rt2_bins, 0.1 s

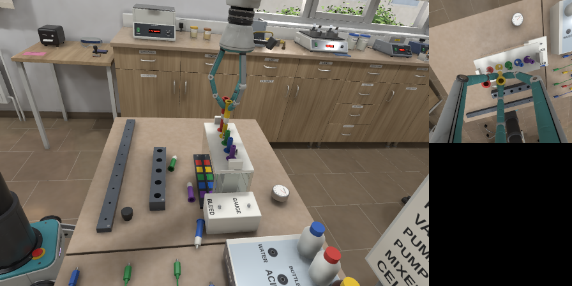R 711 -224 236, -3 -5 -100, -86 -51 5, 10, tips 0 -11 198, 10 6 199, -10 6 199. Base. Camera 409 -776 526, 37 75 -55, 92 -38 10

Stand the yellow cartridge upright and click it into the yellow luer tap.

0 128 128 128 128 128 128 255 128 128 128 128 128 128 128 128 128 128 128 128
